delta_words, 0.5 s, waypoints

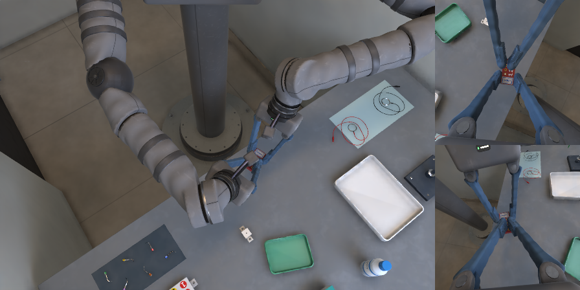R 88 808 305, 47 66 58, 77 0 -63, 1. L 107 834 342, -24 92 -31, -79 0 61, 28. Camera 1714, 0 92 40, 100 1 0

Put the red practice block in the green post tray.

R left 1 down 6 open 1 L right 0 close 27
